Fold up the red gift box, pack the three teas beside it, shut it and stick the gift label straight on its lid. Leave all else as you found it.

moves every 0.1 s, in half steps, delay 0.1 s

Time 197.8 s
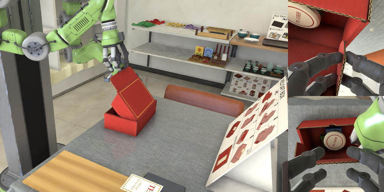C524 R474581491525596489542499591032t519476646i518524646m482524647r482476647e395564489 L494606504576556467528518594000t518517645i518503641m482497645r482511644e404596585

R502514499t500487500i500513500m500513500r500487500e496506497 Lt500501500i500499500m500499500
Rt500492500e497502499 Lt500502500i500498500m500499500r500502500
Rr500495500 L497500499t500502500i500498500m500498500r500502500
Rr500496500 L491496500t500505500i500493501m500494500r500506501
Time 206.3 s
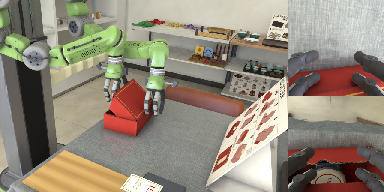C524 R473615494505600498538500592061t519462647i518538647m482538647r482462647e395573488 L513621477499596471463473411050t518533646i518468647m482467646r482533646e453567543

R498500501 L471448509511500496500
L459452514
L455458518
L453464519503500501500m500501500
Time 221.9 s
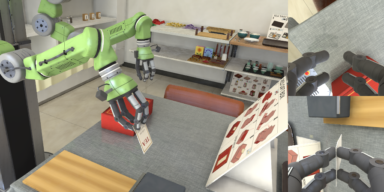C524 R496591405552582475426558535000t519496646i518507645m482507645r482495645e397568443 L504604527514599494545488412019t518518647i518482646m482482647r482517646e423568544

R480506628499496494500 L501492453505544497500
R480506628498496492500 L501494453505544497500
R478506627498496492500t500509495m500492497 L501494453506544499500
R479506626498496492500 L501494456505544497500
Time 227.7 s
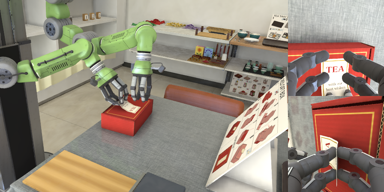C524 R479612480564573475432568526000t519496646i518508645m482507645r482495645e370584466 L498607476498596471466472410020t518518647i518482646m482482647r482517646e434567529

L485526481487500505500
L489524488492500502500
L492522493
R497500499 L494520497
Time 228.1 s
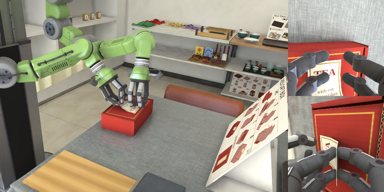C524 R479612480564573475432568527000t519496646i518508645m482507645r482495645e370584466 L495612472495593462467463413020t518518647i518482646m482482647r482517646e432571531

L497514499
L498510501
L498508501
L497508499
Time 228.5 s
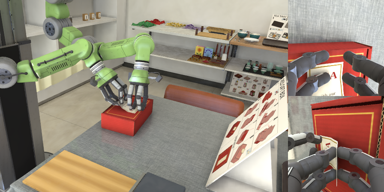C524 R479613480564573475432568526000t519496646i518508645m482507645r482495645e370584466 L495615472495592462467463413020t518518647i518482646m482484646r482517646e432573531

Lm500496501
Lm500495502
Li500499501
Rm500493498 Lm500494503
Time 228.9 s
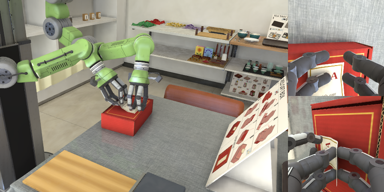C524 R479613480564573475432568526000t519496646i518508645m482507645r482495645e370584466 L495615472495592462467463413019t518518647i518483646m482485645r482517646e432573531

Rt500504498i500496498m500497499r500506497 Lm500493503
R496496500t500499500i500500501m500500499r500499500
R492496502i500501500m500501500 Lm500492503
R487494505t500498500i500502500m500502500r500498500
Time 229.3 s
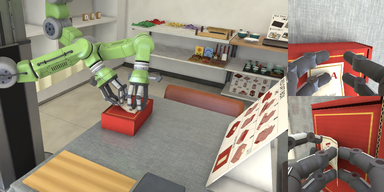C524 R479612480564573475432568526000t519495646i518508645m482508645r482494646e370584466 L495615472495592462467463413019t518518647i518483646m482485645r482517646e432573531

R481492506t500498500i500502499m500502500r500498500 Lm500491504
R474490508t500497500i500503499m500503500r500497500 Li500498501
R469488510t500492500i500507499m500507500r500493500 Lm500490504
R466484512t500492500i500509500m500506501 Lm500489504
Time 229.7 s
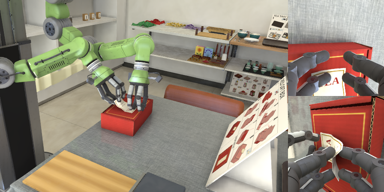C524 R475611482564573476432568526005t519492646i518512646m482511645r482491646e368584465 L495615471495592462467463413019t518518647i518483647m482485646r482517646e432573531

R461484513t500493500i500509500m500504501r500494500 Lm500488503
R459482516t500497501i500507501r500497501
R470486512r500498501
R485492506
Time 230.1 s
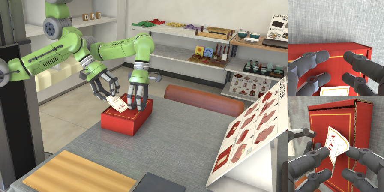C524 R467608485564573475432568526022t519484646i518522646m482516646r482485646e363584464 L495615471495592462467463413020t518518647i518482647m482484646r482517646e432573531

Lm500488503
R500500500i500500501
Ri500499501
Ri500498501 Lm500487503
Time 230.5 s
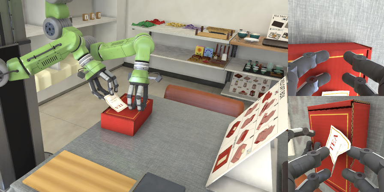C524 R467607485564573475432568527023t519484647i518523647m482516646r482484647e363583464 L495615471495592462467463413020t518518647i518482647m482484646r482517646e432573531

Ri500497500 Li500498500
R498500501 Lm500486503
Ri500497499 Lm500486504
hold
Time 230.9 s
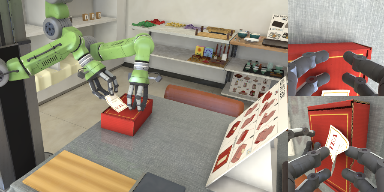C524 R467607485564573475432568527021t519484647i518520647m482516646r482484647e363583464 L495615471495592462467463413020t518518647i518482646m482483646r482517646e432573531

R500500500 Lm500486504
Lm500485504
hold
hold
R493506492500490500500 L499492503i500499500
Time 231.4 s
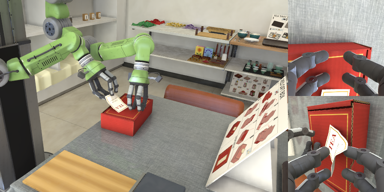C524 R467607485564573475432568527019t519484647i518519647m482516646r482484647e363583464 L495615471495592462467463413020t518518647i518481646m482483646r482517646e432573531

R489510485500478500500 L502476503502500499500m500484504
R488512479500470500500 L514466504509500495500i500501500
R488512479500468500500 L524464505515502494500m500499500
R492512477500468500500 L528468505517502493500m500510498
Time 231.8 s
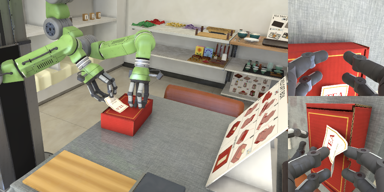C524 R466609483566573484429568517019t519484647i518519647m482516646r482484647e357584460 L496611472496593465467465412021t518518647i518481647m482469650r482517646e433571530

R498510480502472499500 L524478505515500494500m500512497
R509504488501482497500 L514488504510500497500m500510497
R520500498
R524500502 L499498503502500499500
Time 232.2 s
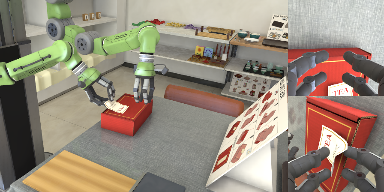C524 R466611479568573497427568504019t519484647i518519647m482516646r482484647e352585458 L501607473499597474465475410020t518518647i518482646m482480647r482517646e437566527

R523498503i500501500 Lm500501500
R513500502
hold
hold
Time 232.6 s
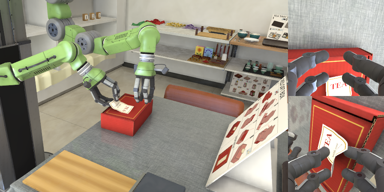C524 R470611479568573497427568503019t519484647i518519647m482516646r482484647e356585460 L501607473499597475465476410020t518518647i518482646m482482646r482517646e437566526

hold
hold
R505498502 L496502500507500496500
R514498504 L493506499516500491500
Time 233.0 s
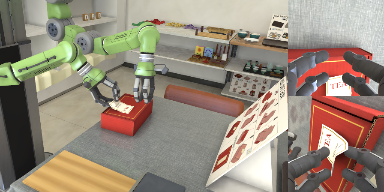C524 R470611479568573497427569503020t519484647i518519647m482516646r482484647e356585460 L501606473499597475465476410020t518518647i518482646m482482646r482517646e437566526

R518498504 L492508498520500486500
R518500504i500499500 L492508498520500486500
R518498504 L492508498521500488500
R515498503 L493506499517500490500
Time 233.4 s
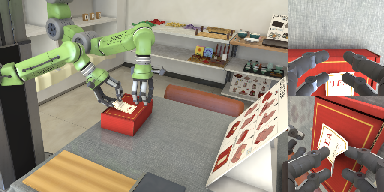C524 R474611480568573497427568503020t519484647i518519647m482516646r482484647e360585461 L500608473507599487464490407020t518518647i518482646m482482646r482517646e435566524

R510498501 L496502500510500494500
hold
L498500501502500499500
hold
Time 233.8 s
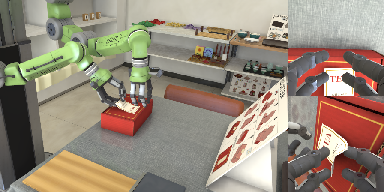C524 R477611480568573497427568503019t519484647i518519647m482516646r482484647e362585461 L500609473511599495463500407020t518518647i518482646m482482646r482517646e434565522

hold
Ri500501500
L494508501
L487522505
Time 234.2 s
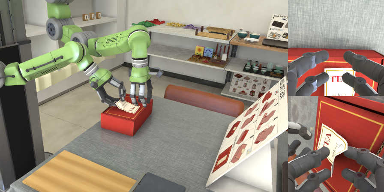C524 R477611480568573497427569503019t519484647i518519647m482516646r482484647e362585461 L500609474511599496463500407020t518518647i518482646m482482646r482517646e433565522

L485530506
L490528503
L496524500
L498518501
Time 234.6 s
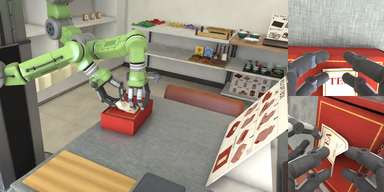C524 R476611480568573497427569503020t519484647i518519647m482516646r482484647e362585461 L498615474511599496463500407020t518518647i518482646m482482646r482517646e431568523

L498516501
Lr500501501
L498508501
L499494503m500501501
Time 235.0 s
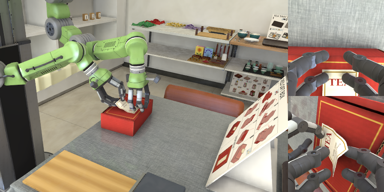C524 R476611481569573497427569503019t519484647i518519647m482516646r482484647e362585461 L498616474511599496463500407020t518518647i518482646m482481646r482517646e432569523

L495486496
Ri500499500 L490486483r500502501
L488496479r500501500
L493510488r500499500
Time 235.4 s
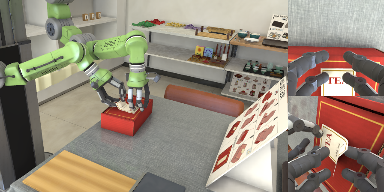C524 R477611480568573497427568503020t519484647i518520647m482516646r482484647e362585461 L497614472511599496463500407020t518518647i518482646m482482647r482518647e431568523

L498518497r500499500
L498516501
L499516503
hold
